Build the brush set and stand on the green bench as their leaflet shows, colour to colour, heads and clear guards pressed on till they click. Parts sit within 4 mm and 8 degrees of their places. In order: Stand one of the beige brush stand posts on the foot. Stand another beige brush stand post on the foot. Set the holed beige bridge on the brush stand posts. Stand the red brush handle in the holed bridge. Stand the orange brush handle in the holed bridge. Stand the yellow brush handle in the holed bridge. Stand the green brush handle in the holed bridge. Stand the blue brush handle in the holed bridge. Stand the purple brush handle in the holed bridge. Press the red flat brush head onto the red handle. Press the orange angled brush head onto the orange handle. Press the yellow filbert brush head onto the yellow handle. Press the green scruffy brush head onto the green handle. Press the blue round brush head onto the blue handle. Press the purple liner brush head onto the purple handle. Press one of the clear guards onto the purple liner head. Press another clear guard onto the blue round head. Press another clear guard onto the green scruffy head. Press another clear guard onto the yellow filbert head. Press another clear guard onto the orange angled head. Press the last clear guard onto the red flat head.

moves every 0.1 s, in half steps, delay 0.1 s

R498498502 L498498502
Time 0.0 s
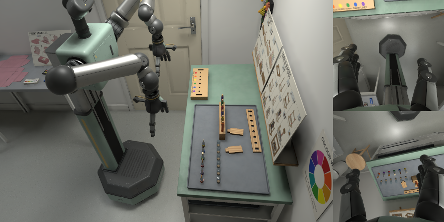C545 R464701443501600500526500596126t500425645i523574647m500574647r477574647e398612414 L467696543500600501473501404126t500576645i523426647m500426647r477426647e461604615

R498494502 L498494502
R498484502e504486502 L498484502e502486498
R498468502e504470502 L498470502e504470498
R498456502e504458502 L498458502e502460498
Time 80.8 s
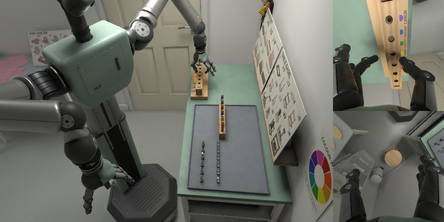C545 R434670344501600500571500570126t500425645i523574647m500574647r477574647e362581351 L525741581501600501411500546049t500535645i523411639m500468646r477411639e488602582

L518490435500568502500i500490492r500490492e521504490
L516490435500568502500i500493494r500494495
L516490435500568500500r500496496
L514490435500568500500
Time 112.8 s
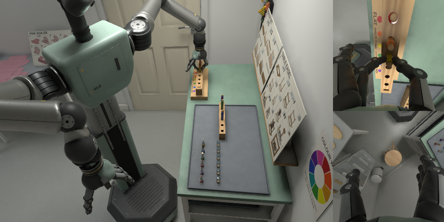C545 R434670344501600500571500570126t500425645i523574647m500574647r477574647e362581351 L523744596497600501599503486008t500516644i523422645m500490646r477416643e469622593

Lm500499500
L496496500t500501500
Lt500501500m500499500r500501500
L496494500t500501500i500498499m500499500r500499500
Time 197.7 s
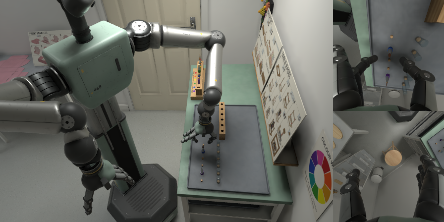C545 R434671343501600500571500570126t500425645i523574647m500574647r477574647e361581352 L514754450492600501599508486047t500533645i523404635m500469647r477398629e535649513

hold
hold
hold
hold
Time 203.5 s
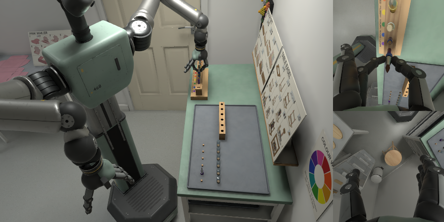C545 R434670344501600500571500570126t500425645i523574647m500574647r477574647e362581352 L520728573492600501599508486007t500514644i523416643m500489646r477417644e470611591

L498510520
hold
hold
hold
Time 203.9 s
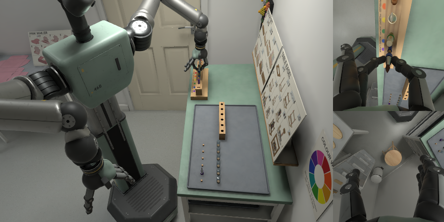C545 R434670344500600500571500570126t500425645i523574647m500574647r477574647e362581352 L520730576492600501599508486007t500514644i523416643m500489646r477417644e470612591

hold
hold
L498506502500500498500
L498512502
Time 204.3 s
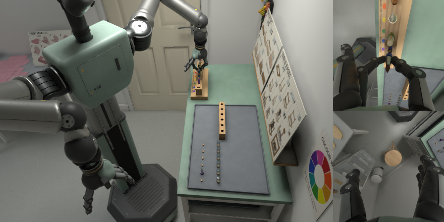C545 R434670344501600500571500570126t500425645i523574647m500574647r477574647e362581352 L520730576493600501599508486007t500514644i523416643m500489646r477417644e470612591

L496514502500500498500e498514504
L496514502e498512504
L498512500500500498500
L496512500
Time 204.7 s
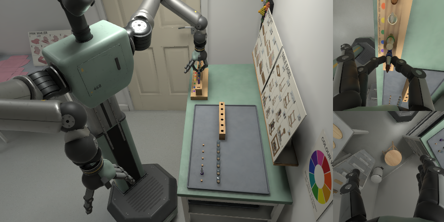C545 R434670344501600500571500570126t500425645i523574647m500574647r477574647e362581351 L520734576494600501599507486007t500514644i523416643m500489646r477417644e470614592

L498512500
L498516500
L498516500
L496516502
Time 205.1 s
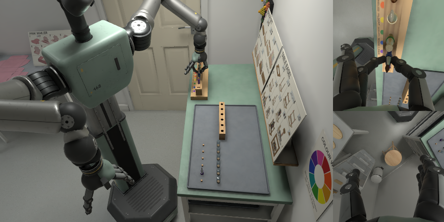C545 R433670343501600500571500570126t500425645i523574647m500574647r477574647e362581351 L520736576494600501599506486007t500513644i523416643m500489646r477417644e471615592

L498516502
L498510502
hold
hold
L498506502t500485493i500496498m500524488r500495497
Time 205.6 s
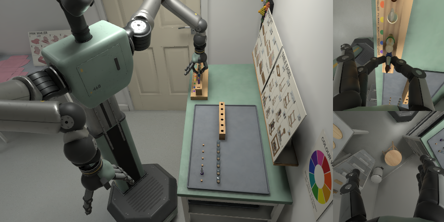C545 R433671343501600500571500570126t500425645i523574647m500574647r477574647e362581351 L520737576494600501599506486007t500513644i523416643m500489646r477417644e471615592

L498502504t500495498i500499499m500509497r500498499
Lt500501500i500501500m500501500r500501500
L496500502m500499500r500501501
L496498500t500501500i500503502
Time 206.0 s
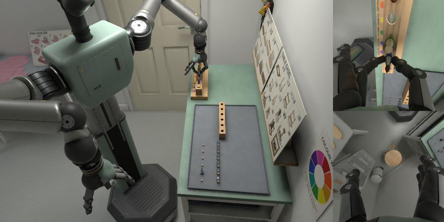C545 R434670344501600500571500570126t500425645i523574647m500574647r477574647e362581351 L520736576494600501599506486011t500515644i523416643m500487646r477417644e471615592

L496494500i500501501
L496480500t500503500i500499500m500497500r500497498
L498464500t500508501i500490494m500492500r500492495
L496440498t500513501i500487491m500488500r500490493e474480502
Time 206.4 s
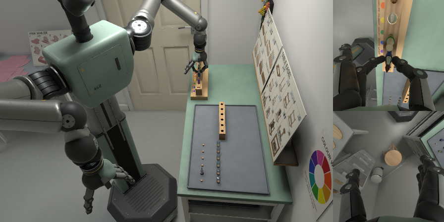C545 R434670344500600500571500570126t500425645i523574647m500574647r477574647e362581352 L520732576494600501599506486017t500518644i523414642m500483646r477413642e470613592

L495428492t500513500i500491494m500488500r500491493e470478501
L494450471t500513500i500489491m500489500
L495482447t500508500i500492494r500488491
L495512421i500494495
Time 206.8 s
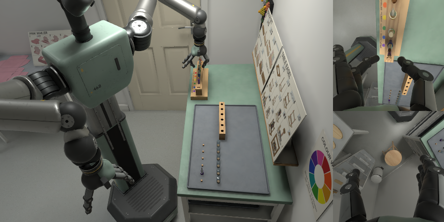C545 R433670344501600500571500570126t500425645i523574647m500574647r477574647e362581352 L519722570494600501599506486044t500532645i523402633m500470646r477407637e466610592

L496530407i500496496m500498500
L494536403r500496496
L493536401i500498498r500497497e565536486
L491536401r500497497e572538480
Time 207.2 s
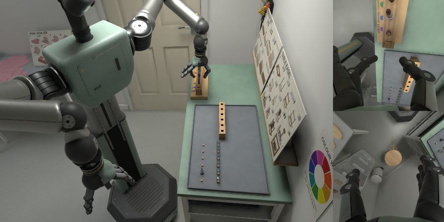C545 R434670344500600500571500570126t500425645i523574647m500574647r477574647e362581352 L518730549494600502599507486047t500533645i523398630m500468646r477401632e479616589

L491534401r500497498e579536473
L489534399
L493532399498500502500r500498498
L493530399
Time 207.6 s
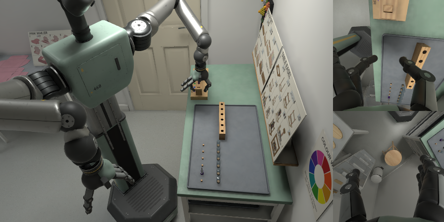C545 R434670344501600499571500570126t500425645i523574647m500574647r477574647e362581352 L517738527493600501599507486048t500533645i523397629m500468646r477398630e498623581

L491528397r500499499
L491526399
L491522399
L491520397
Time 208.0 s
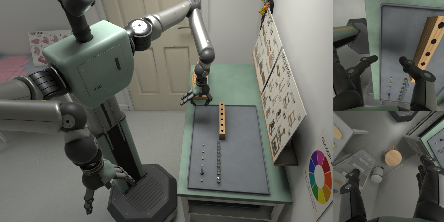C545 R434670344500600499571500570126t500425645i523574647m500574647r477574647e361581352 L515744504493600501599507486048t500533645i523397629m500468646r477398629e516632565

L491520397
L491518395
L493516395e554532392
L491514395
